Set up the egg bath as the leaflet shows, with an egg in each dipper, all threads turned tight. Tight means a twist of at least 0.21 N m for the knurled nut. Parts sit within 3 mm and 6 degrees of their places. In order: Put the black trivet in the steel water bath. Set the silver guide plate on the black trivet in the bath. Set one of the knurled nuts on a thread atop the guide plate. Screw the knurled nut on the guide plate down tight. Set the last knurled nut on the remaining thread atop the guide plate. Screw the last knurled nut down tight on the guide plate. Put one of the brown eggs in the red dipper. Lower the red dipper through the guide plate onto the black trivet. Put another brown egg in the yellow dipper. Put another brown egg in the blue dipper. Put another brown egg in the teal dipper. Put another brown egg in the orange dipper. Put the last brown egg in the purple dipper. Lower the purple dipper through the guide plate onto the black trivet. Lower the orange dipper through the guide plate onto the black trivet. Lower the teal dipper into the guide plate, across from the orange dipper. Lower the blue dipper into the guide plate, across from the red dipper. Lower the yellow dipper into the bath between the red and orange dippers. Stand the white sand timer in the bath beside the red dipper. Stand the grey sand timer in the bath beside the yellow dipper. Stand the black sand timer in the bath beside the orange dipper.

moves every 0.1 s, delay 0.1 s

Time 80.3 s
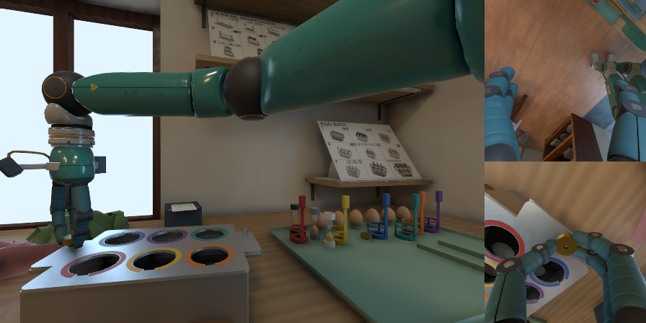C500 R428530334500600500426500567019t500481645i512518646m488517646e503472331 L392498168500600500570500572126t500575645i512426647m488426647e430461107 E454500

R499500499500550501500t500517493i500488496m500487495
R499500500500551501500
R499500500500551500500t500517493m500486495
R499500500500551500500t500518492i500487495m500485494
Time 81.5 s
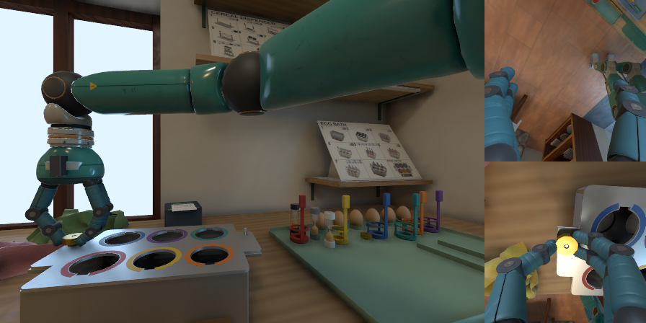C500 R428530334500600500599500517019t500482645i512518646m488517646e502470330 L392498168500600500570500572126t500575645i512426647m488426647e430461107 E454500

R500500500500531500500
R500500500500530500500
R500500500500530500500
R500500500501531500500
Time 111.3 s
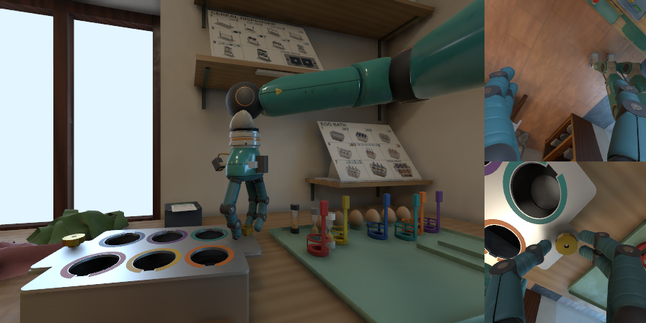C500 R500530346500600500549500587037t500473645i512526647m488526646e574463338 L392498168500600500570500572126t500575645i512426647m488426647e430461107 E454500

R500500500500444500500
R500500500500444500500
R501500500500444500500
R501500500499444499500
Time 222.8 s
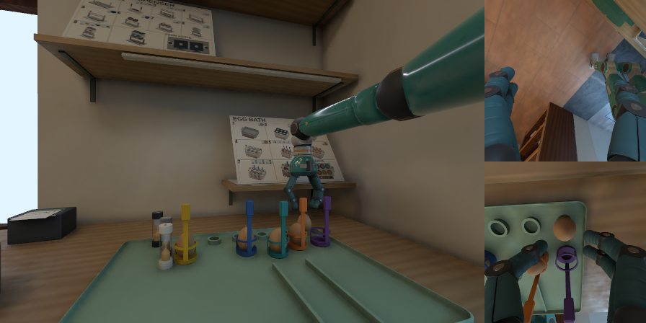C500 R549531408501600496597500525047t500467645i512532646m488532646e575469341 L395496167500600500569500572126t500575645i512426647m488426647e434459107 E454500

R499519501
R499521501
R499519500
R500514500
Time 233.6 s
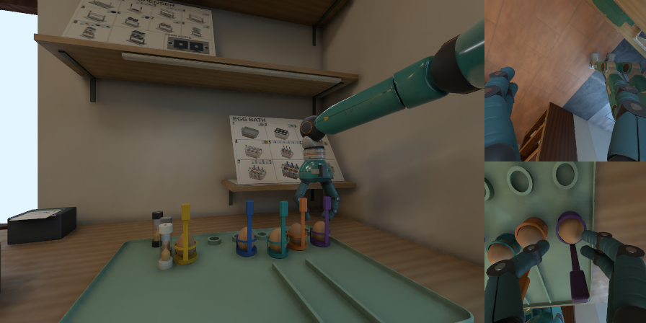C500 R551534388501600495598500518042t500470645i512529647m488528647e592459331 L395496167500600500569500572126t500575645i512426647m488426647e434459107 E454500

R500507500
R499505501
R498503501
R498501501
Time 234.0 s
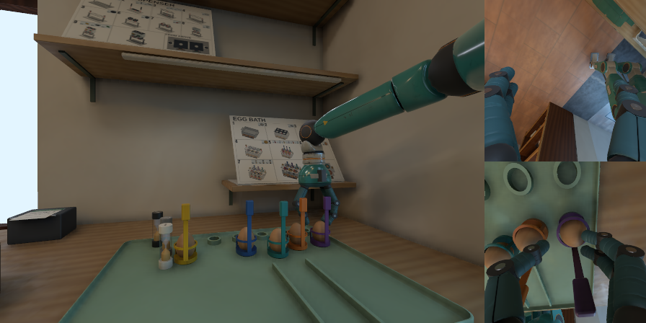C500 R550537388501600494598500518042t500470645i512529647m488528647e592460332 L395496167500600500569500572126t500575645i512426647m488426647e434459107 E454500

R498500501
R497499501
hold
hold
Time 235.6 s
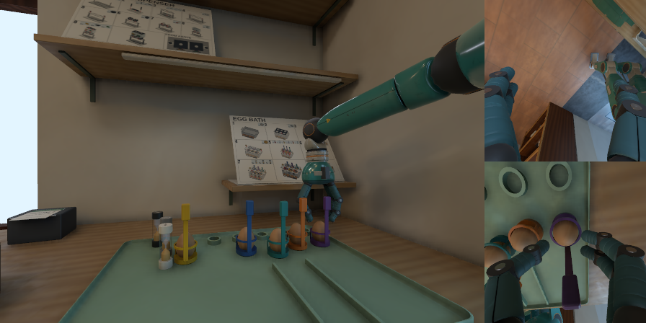C500 R553536389501600494598500518042t500470645i512529647m488528647e592460331 L395496167500600500569500572126t500575645i512426647m488426647e434459107 E454500

R500511500
R500506500
R500502500
hold
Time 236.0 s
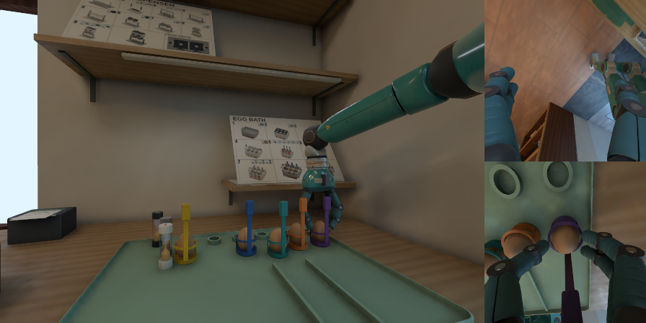C500 R553540389501600494598500518042t500470645i512529647m488528647e592461332 L395496167500600500569500572126t500575645i512426647m488426647e434459107 E454500

hold
R500492500
R500483501
R499474503501501500500
R499468504500502500500t500504500i500496500m500496500
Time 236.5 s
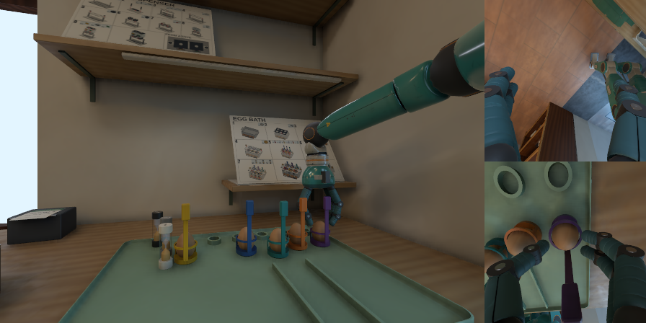C500 R553536389501600495598500518042t500470645i512529647m488528647e592460331 L395496167500600500569500572126t500575645i512426647m488426647e434459107 E454500

R499459504500505500500t500510500i500490500m500495500
R499454502500510500500t500507500i500495500
R501460497500519499500i500495500m500495500
R504473493499527497500t500503500i500496500m500495500
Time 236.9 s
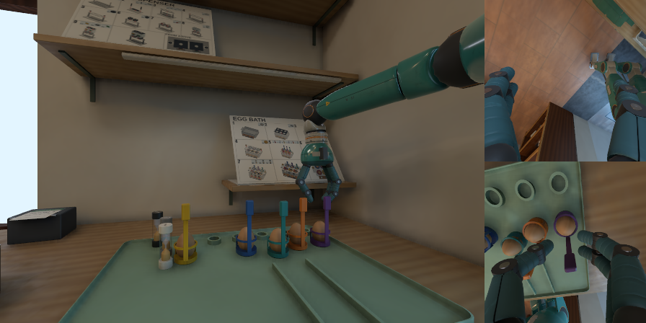C500 R553520390500600495599500510030t500477645i512523647m488525647e593457330 L395496167500600500569500572126t500575645i512426647m488426647e434459107 E454500

R505487490499535496500t500501500i500499500m500499500
R506496488499539496500t500504499i500497499m500498499
R506500488498536496500t500501500i500499500m500498500
R505500491498529497500t500503499i500497499
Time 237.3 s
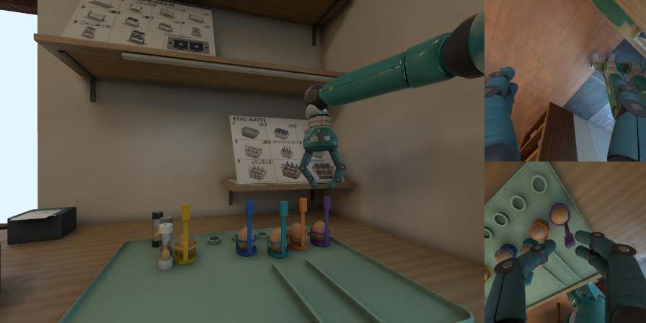C500 R555512386502600493593495463025t500479645i512520647m488521646e595454328 L395496167500600500569500572126t500575645i512426647m488426647e434459107 E454500

R503500495499516499500t500505499i500496499m500496499
Rt500499500i500501500m500501500
Rt500498501i500501501m500500501
Rm500501501
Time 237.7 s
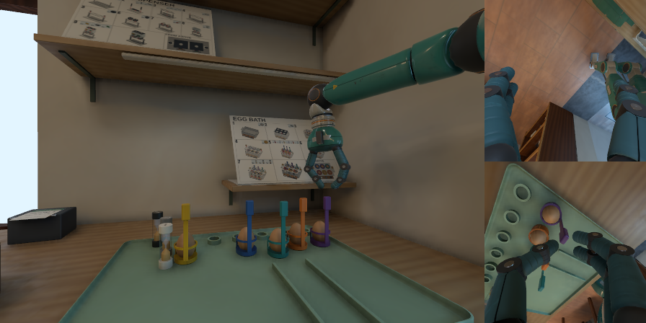C500 R557512384502600490579492439018t500483644i512517646m488518646e596453327 L395496167500600500569500572126t500575645i512426647m488426647e434459107 E454500

R500501500
R500507500
R499513499500501500500
R499517499
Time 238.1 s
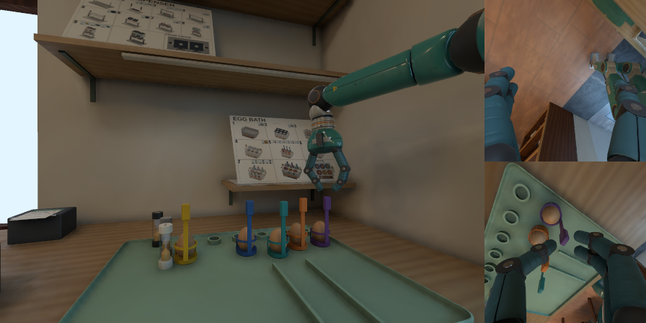C500 R557514384503599490579492440023t500480645i512519647m488520647e596453327 L395496167500600500569500572126t500575645i512426647m488426647e434459107 E454500

R499518499t500504500i500495500m500495500
R500517499t500505500m500494500
R500514500t500505500i500494500
R500508500t500505500i500494500m500494500
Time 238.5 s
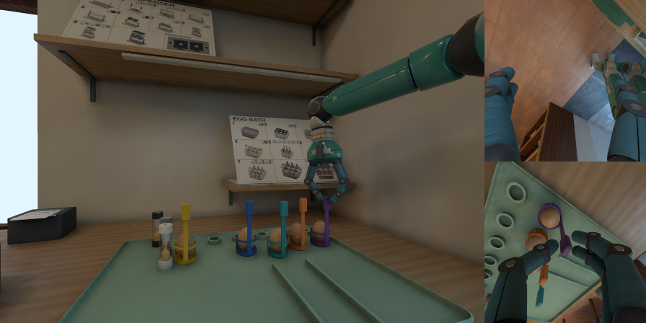C500 R556522383502599490579492439015t500483645i512516647m488515647e596454327 L395496167500600500569500572126t500575645i512426647m488426647e434459107 E454500

Rt500505500i500494500m500494500
R500500500t500505500i500494500m500494500
Rt500505500i500494500m500494500
Rt500500499i500494500m500499499
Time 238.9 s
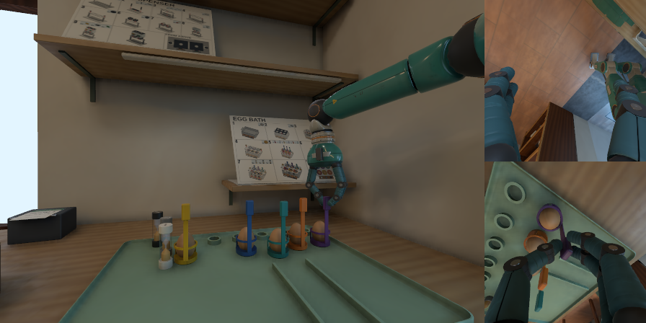C500 R556523383502599490579492439005t500488646i512509647m488511648e596454327 L395496167500600500569500572126t500575645i512426647m488426647e434459107 E454500

Rt500508496i500494497m500492496
Rt500516492i500490494m500485493
Rt500522488i500486491m500481491
Rt500515492i500494496m500485493
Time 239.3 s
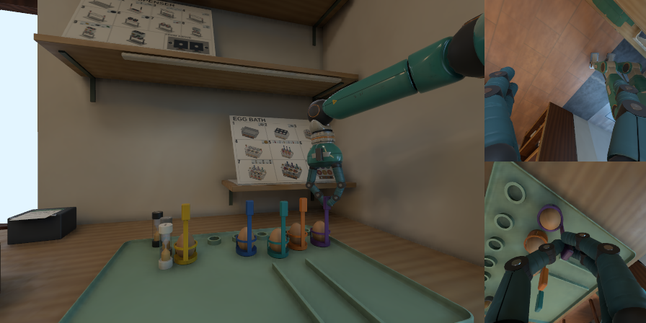C500 R556523383502599490579492439000t500491644i512501644m488510647e596454327 L395496167500600500569500572126t500575645i512426647m488426647e434459107 E454500

Rt500513494i500496498
Rt500512494
Rm500484493
R500498500
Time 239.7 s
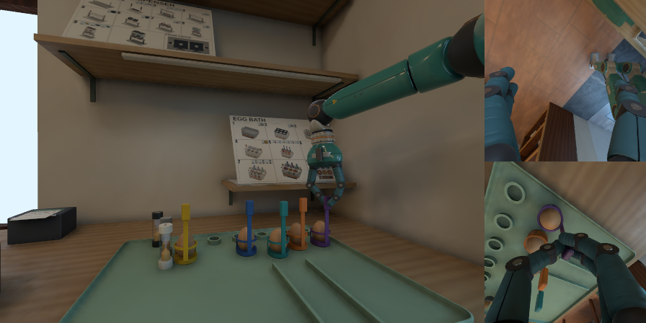C500 R556523383502599490579492439000t500492644i512500643m488510647e596454327 L395496167500600500569500572126t500575645i512426647m488426647e434459107 E454500

R500490500
R500480501
R500468501
R500458500t500513493i500496498m500483492
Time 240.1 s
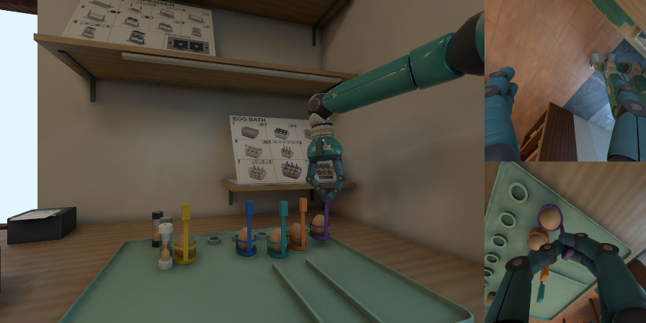C500 R556517383502600490579492439000t500492644i512500643m488510647e596453327 L395496167500600500569500572126t500575645i512426647m488426647e434459107 E454500

R499451500t500516492i500494497m500481491
R499449500t500518490i500492496m500480490
R499451500m500479490
R500456500t500518490i500492496
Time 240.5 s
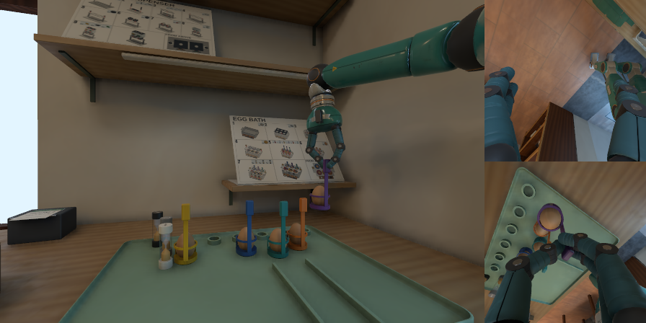C500 R556496383502600490579492439000t500492644i512499642m488510647e595452327 L395496167500600500569500572126t500575645i512426647m488426647e434459107 E454500

R500466500499501499500
R500477500e491499505
R500489500500500500500e496496502
hold
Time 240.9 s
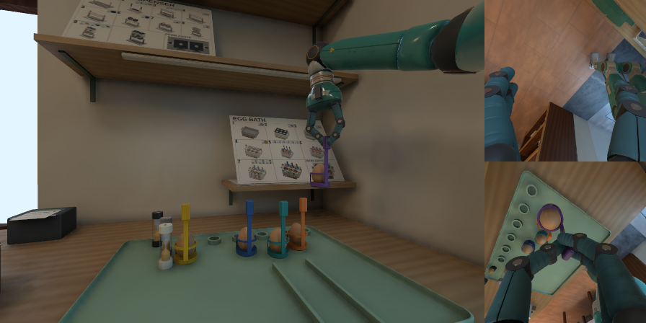C500 R556483383503599490578492439000t500492644i512498642m488510647e591452330 L395496167500600500569500572126t500575645i512426647m488426647e434459107 E454500

hold
hold
R499500500
hold
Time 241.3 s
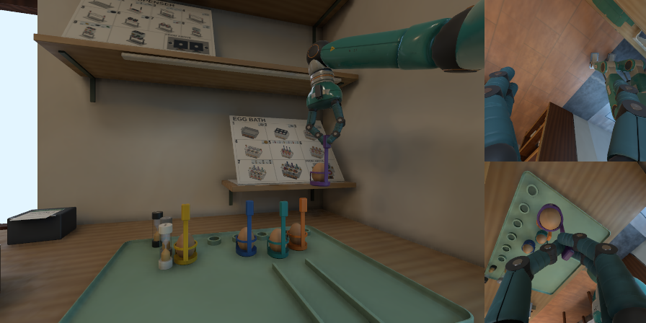C500 R556483383502599490579492439000t500492644i512498642m488510647e591452330 L395496167500600500569500572126t500575645i512426647m488426647e434459107 E454500

B501501500
B503505500
B506510500
B509515500
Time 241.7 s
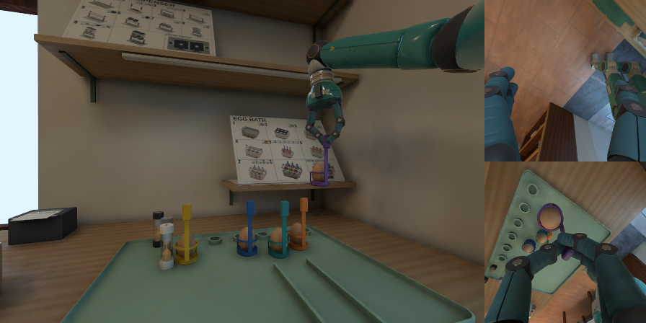C500 R556484383502599490579492439000t500492644i512498642m488510647e591452329 L395496167499600500569501572126t500575645i512426647m488426647e434459107 E454500

B513520500
B516524499
B518528499
B519531500
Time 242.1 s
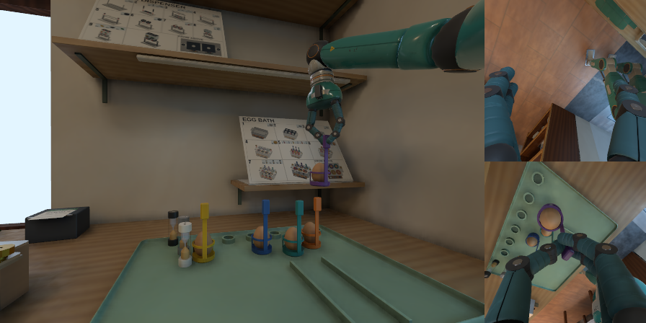C500 R554485383502599490578492438000t500492644i512498642m488510647e590454329 L391498169499600500570500571126t500575645i512426647m488426647e431461108 E454500

Rt500518491m500478489 B521533500
B522535499
B523537499
B523537500
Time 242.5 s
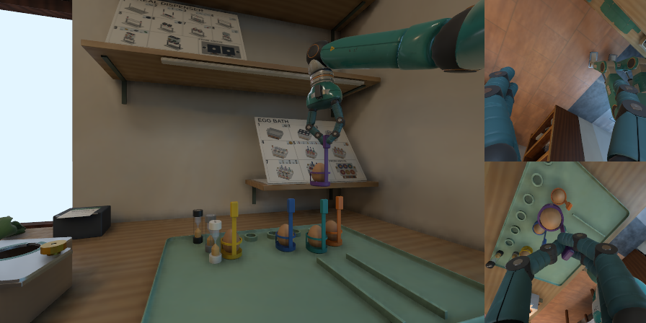C500 R553483381502599490578492438000t500492644i512498642m488510647e589451327 L390495166500600500570500572126t500575645i512426647m488426647e431458106 E454500

B524537500
B523536500
B522535499
B521533499
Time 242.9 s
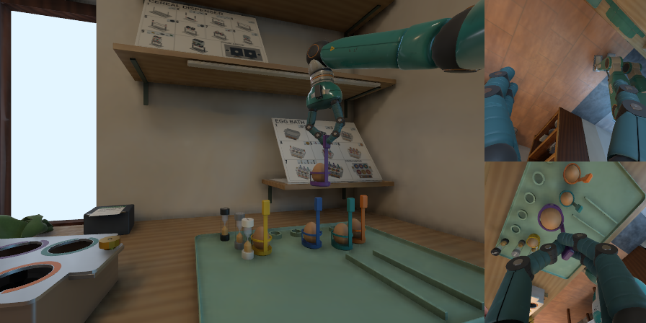C500 R558485385502599490578492438000t500492644i512498642m488510647e595453332 L396497170500600500570500572126t500575645i512426647m488426647e436460110 E454500

B519530499
B517527500
B514523500
B512519500
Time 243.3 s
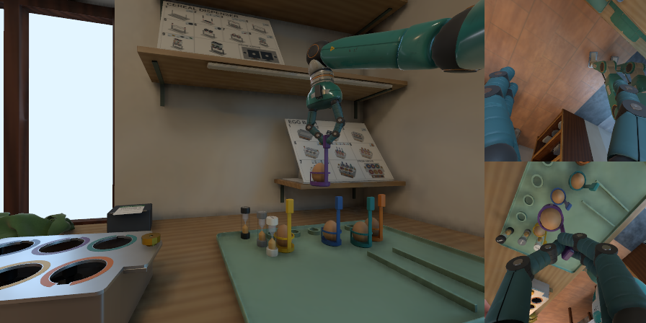C500 R553486383502599490578492439000t500492644i512498642m488510647e590455330 L392499168500600500569500572126t500575645i512426647m488426647e433462107 E454500

B509514500
B506509500
hold
hold
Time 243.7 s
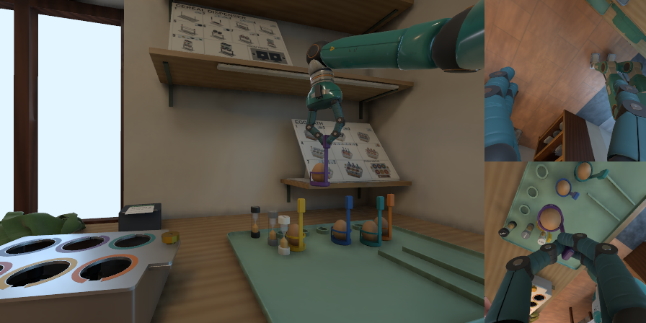C500 R556485382502599490578492438000t500492644i512498642m488510647e591453328 L393498168500600500570500571126t500575645i512426647m488426647e431461107 E454500

hold
hold
hold
R496496499500498500500e498496500
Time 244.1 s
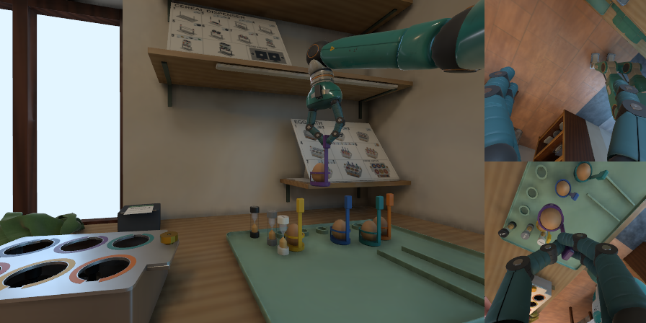C500 R556485382502599490578492438000t500492644i512498642m488510647e590453328 L393498168500600500570500571126t500575645i512426647m488426647e431461107 E454500

R494493498500496500500e496493500
R491492497500494500500e495492500
R476497493500483500500e491494503
R458502487500471500500
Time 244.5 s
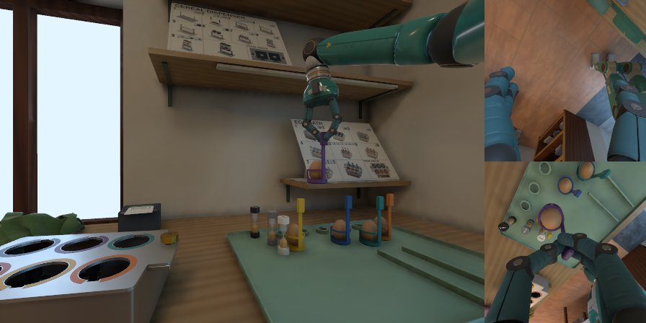C500 R553483381503599490583492444000t500492644i512498642m488510647e589451328 L393498168500600500570500571126t500575645i512426647m488426647e431461107 E454500

R444506483500461500500
R437507481500456500500
R435507479500454500500
R434507479500454501500m500477488
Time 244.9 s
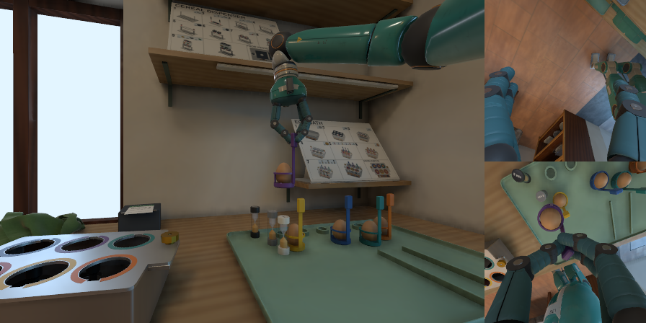C500 R529485374509599494600491500000t500492644i512498642m488510647e581450332 L393498168500600500570500571126t500575645i512426647m488426647e431461107 E454500

R435507479500455501500
R435507479500454501500
R435507479500454501500e456499507
R434507480500454501500
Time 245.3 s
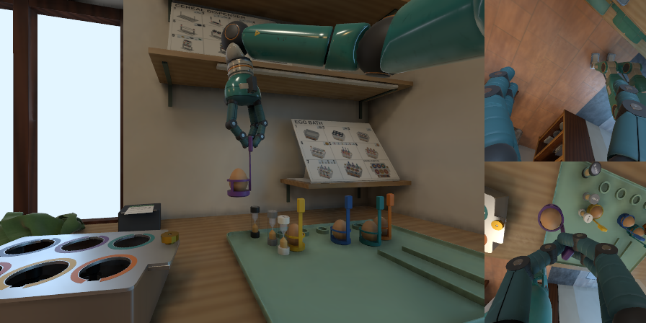C500 R501488365510600501577492563000t500492644i512498642m488510647e564451338 L393498168500600500570500571126t500575645i512426647m488426647e431461107 E454500

R435507480500454501500
R435508479500454501500
R436507479500454501500
R435507479500454501500
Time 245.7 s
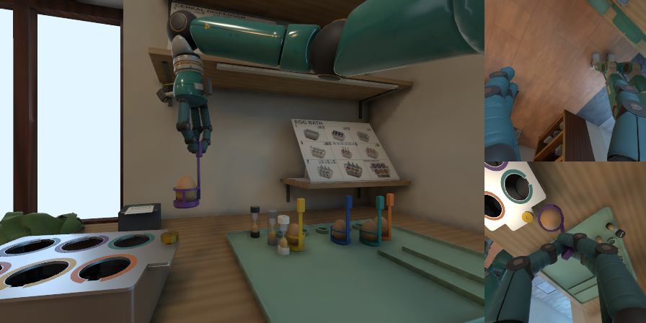C500 R472492356506600507520492598000t500492644i512498642m488510647e543452339 L393498168500600500570500571126t500575645i512426647m488426647e431461107 E454500

R436507480500454501500
R436507480499454501500
R441506482499458501500
R448507484500462501500
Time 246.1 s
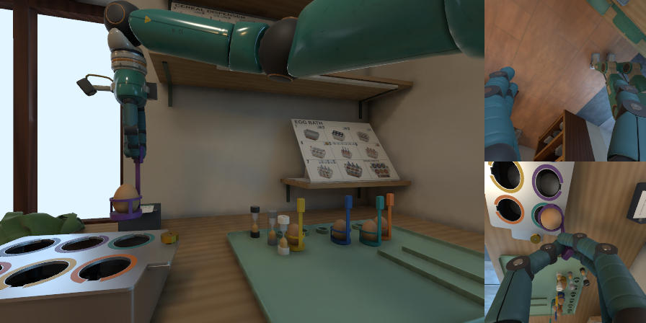C500 R445495348500600508454493589000t500492644i512498642m488510647e520454335 L393498168500600500570500571126t500575645i512426647m488426647e431461107 E454500

R465511489500473501500
R481514494500486501500
R493511499500495501500
hold
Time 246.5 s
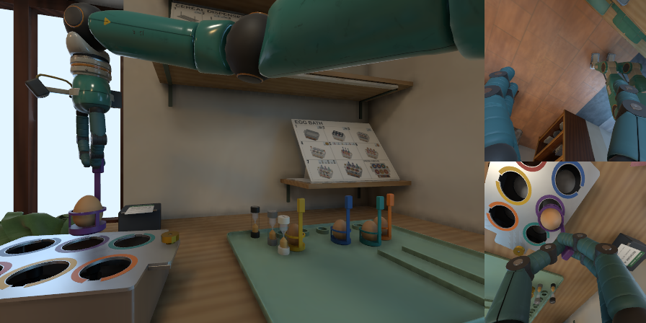C500 R432499344496600507428492569000t500492644i512498642m488510647e506457328 L393498168500600500570500571126t500575645i512426647m488426647e431461107 E454500

hold
hold
hold
hold
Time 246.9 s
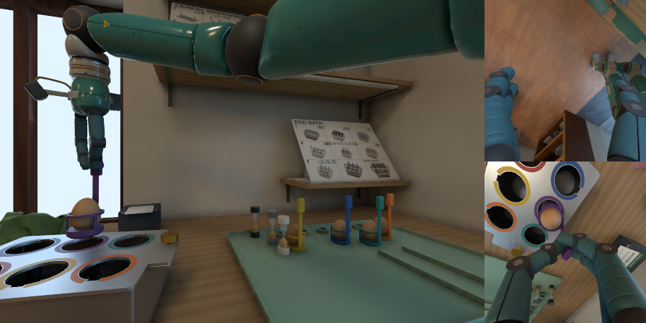C500 R431500344496600507428492569000t500492644i512498642m488510647e506458329 L393498168500600500570500571126t500575645i512426647m488426647e431461107 E454500

R501500500
hold
hold
hold
R500500497500499500500
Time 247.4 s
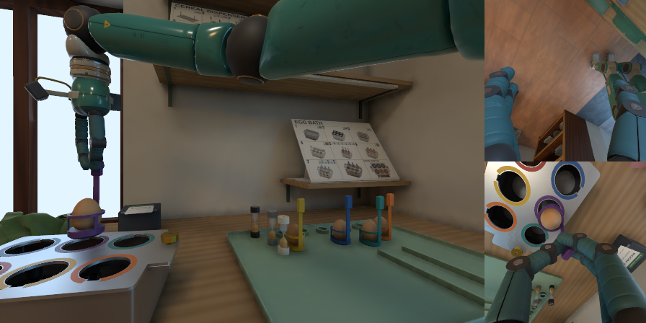C500 R431500344496600507428492569000t500492644i512498642m488510647e506458329 L393498168500600500570500571126t500575645i512426647m488426647e431461107 E454500

R500502494501499500500
R500504494
R500505496
R500507498
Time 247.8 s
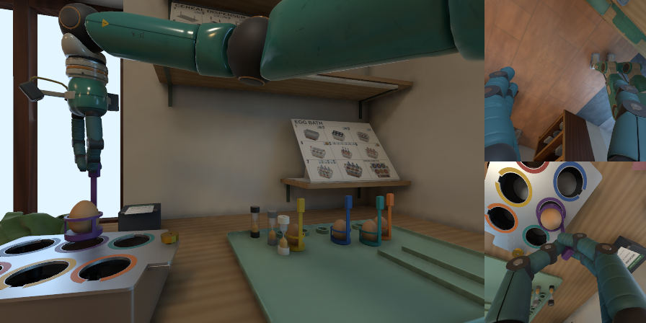C500 R431501342496600508427491568000t500492644i512498642m488510647e507458329 L393498168500600500570500571126t500575645i512426647m488426647e431461107 E454500

R500508499
R500506500
hold
hold
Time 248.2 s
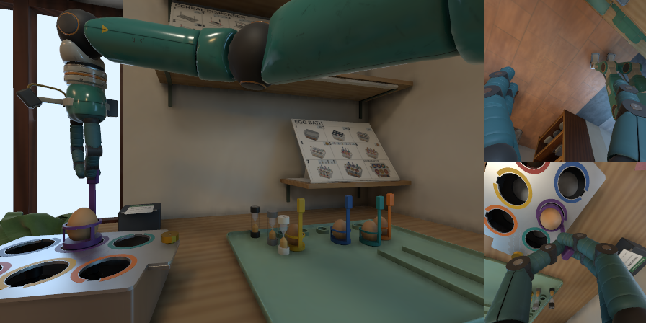C500 R431504341496600508427491568000t500492644i512498642m488510647e507460330 L393498168500600500570500571126t500575645i512426647m488426647e431461107 E454500

hold
R501502499
R501505499
R501507500
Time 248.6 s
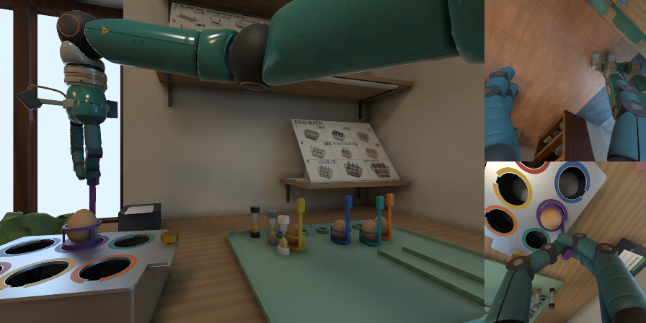C500 R432505341496600508427491568000t500492644i512498642m488510647e507460330 L393498168500600500570500571126t500575645i512426647m488426647e431461107 E454500

R500506500
R500504500
hold
Rt500517491m500476487
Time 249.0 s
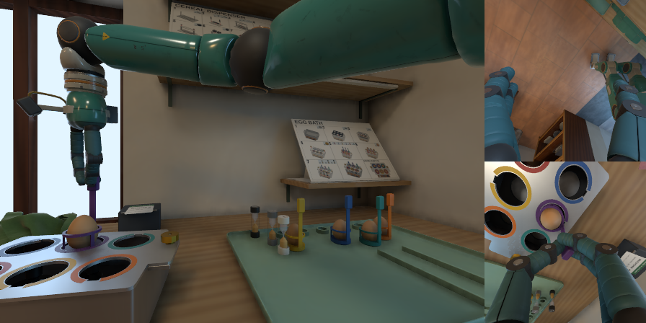C500 R432507341496600508427491568000t500492644i512498642m488510647e508461330 L393498168500600500570500571126t500575645i512426647m488426647e431461107 E454500

hold
R500501500
R500507500
R499514501
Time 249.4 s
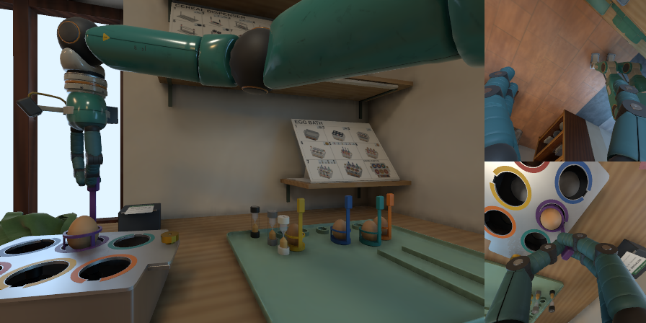C500 R432507341496600508427491568000t500492644i512498642m488510647e508461330 L393498168500600500570500571126t500575645i512426647m488426647e431461107 E454500

R499519501
R500520500
R500518500
R500515500
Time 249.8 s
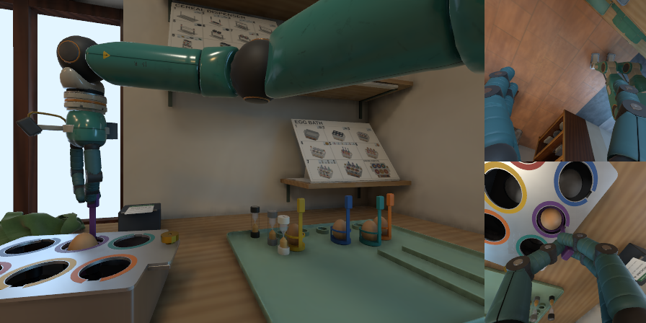C500 R431516341496600508427491568000t500492644i512498642m488510647e508465331 L393498168500600500570500571126t500575645i512426647m488426647e431461107 E454500

R500512499
R500509500
R500504500
R500501500
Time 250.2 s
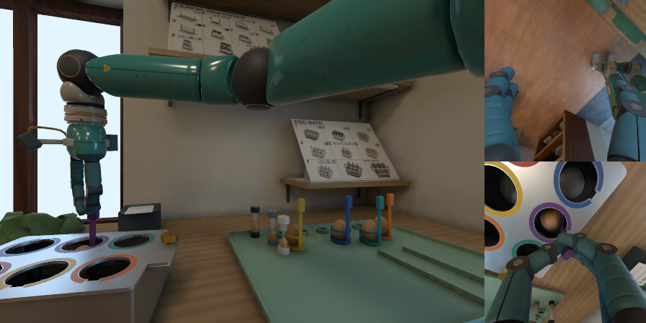C500 R431520341496600508427491568000t500492644i512498642m488510647e508468332 L393498168500600500570500571126t500575645i512426647m488426647e431461107 E454500

hold
R500500500
hold
hold
R499499500500502500500t500514493i500494497m500479489
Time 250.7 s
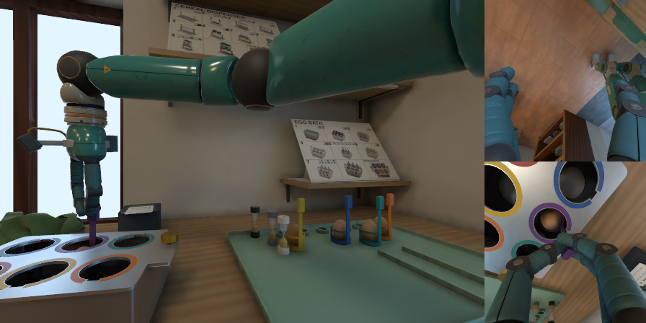C500 R431520341496600508427491568000t500492644i512498642m488510647e508468332 L393498168500600500570500571126t500575645i512426647m488426647e431461107 E454500

R498499501500504501500t500510496i500498499m500482492
R499499501500504501500t500507497i500500501m500484493
R500500500t500504498m500489495
Rt500502499i500499500m500496499
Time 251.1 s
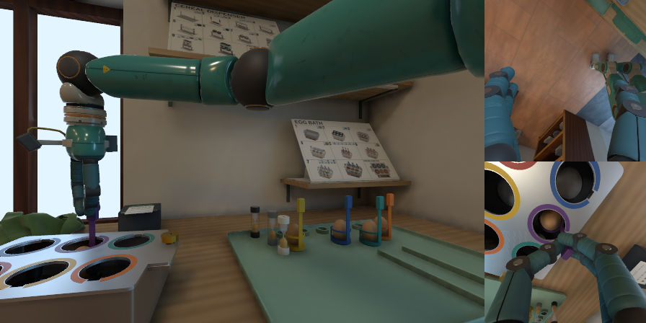C500 R431520342495600508430491571000t500491645i512499643m488510647e508468332 L393498168500600500570500571126t500575645i512426647m488426647e431461107 E454500

Rt500500499i500500499m500501500
Rt500499499i500502499m500502500
Rt500498499i500504499m500503499
Rt500496500i500505500m500504499
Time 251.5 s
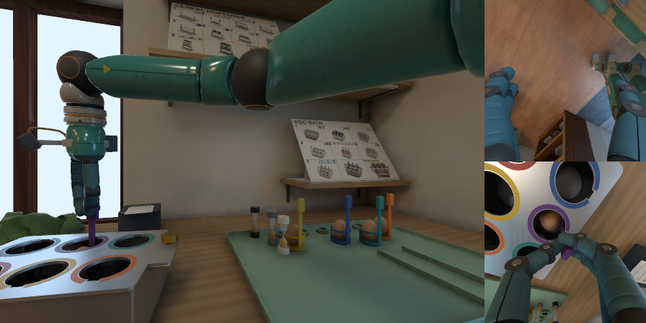C500 R431520341495600508431491571000t500490645i512499643m488512647e508468332 L393498168500600500570500571126t500575645i512426647m488426647e431461107 E454500

Rt500495501i500512503m500505500
Ri500514504m500505500
Ri500511503m500502500
Rm500499500
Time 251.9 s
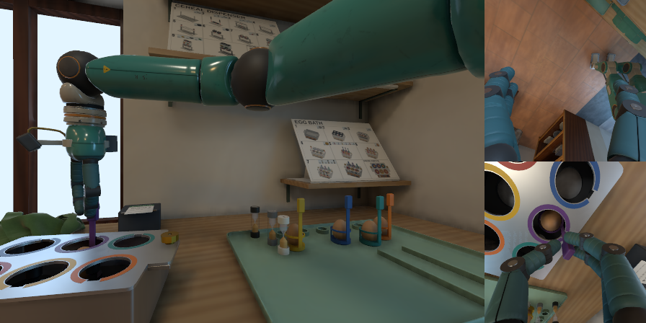C500 R431520341495600508431491571011t500485645i512509645m488516647e508468332 L393498168500600500570500571126t500575645i512426647m488426647e431461107 E454500

Rt500499500
hold
hold
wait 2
R500490500
